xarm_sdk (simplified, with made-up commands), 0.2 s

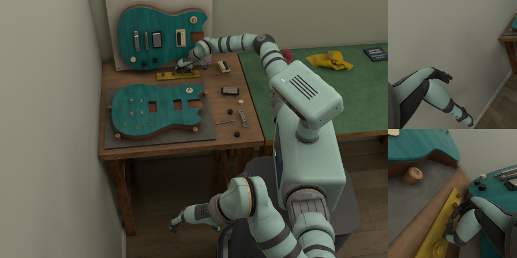R 456 -660 6, 4 -19 -98, 100 8 2, 6, tips 14 25 90, 15 51 91, 5 37 56. L 347 343 415, 0 0 -100, -100 0 0, 81, tips 13 10 103, 18 -89 104, 3 -90 105. Base. Camera 345 726 1223, 2 -65 -76, -100 -6 2
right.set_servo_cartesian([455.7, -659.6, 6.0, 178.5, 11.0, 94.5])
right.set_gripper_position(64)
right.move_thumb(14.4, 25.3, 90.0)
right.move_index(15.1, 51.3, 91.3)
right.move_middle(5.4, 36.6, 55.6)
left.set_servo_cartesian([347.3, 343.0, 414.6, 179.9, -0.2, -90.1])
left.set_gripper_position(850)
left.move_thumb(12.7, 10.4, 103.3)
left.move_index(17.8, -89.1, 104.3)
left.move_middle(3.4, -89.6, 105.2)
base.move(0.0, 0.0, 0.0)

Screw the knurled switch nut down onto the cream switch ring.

right.set_servo_cartesian([456.0, -659.5, 10.6, 178.5, 10.9, 94.5])
right.set_gripper_position(0)
right.move_thumb(14.4, 27.2, 88.8)
right.move_index(16.0, 46.3, 89.2)
right.move_middle(5.4, 36.5, 55.5)
left.set_servo_cartesian([347.2, 342.7, 414.7, 179.9, -0.1, -90.1])
